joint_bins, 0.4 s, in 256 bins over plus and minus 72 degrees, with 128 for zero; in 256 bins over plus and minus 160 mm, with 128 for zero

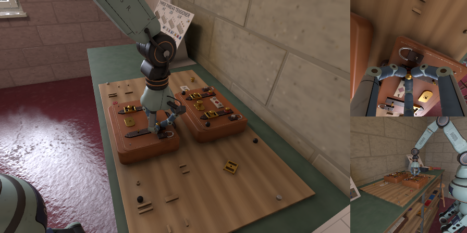R joints 7 22 114 2 37 -163, 426 -50 76, 0 1 -100, -90 43 0, 12, tips 0 -13 133, 12 7 133, -12 8 133. Torso joints 279. Base. Camera 146 -437 503, 52 58 -63, 76 -65 3

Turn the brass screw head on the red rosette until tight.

128 128 128 128 128 185 0 128 132 124 122 124 122 134 124 122 128 128 128 128
